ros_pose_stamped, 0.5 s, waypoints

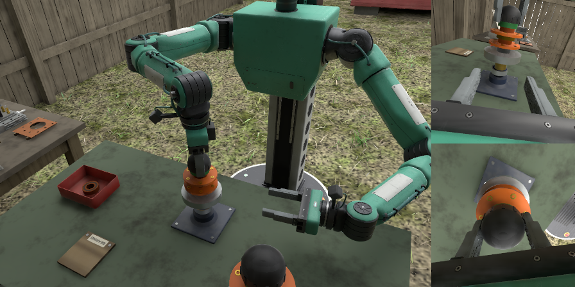R 666 11 202, 0 1 -100, -79 -61 0, 57. L 633 196 122, 18 -98 0, -98 -18 0, 66. Base. Camera 1201 391 715, -70 -43 -57, -50 87 -4
right_pose: {position: {x: 0.6662, y: 0.0109, z: 0.2022}, orientation: {x: -0.897, y: 0.441, z: 0.002, w: 0.002}}
right_gripper: {position: 0.0568}
left_pose: {position: {x: 0.6334, y: 0.1957, z: 0.1225}, orientation: {x: 0.543, y: -0.451, z: 0.544, w: 0.454}}
left_gripper: {position: 0.0658}
base: {forward: 0.0000, left: 0.0000, turn_left: 0.000}

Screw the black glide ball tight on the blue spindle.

right_pose: {position: {x: 0.6662, y: 0.0107, z: 0.2011}, orientation: {x: -0.583, y: 0.813, z: 0.004, w: 0.000}}
right_gripper: {position: 0.0508}
left_pose: {position: {x: 0.6339, y: 0.1959, z: 0.1224}, orientation: {x: 0.545, y: -0.453, z: 0.542, w: 0.452}}
base: {forward: 0.0005, left: 0.0000, turn_left: 0.000}
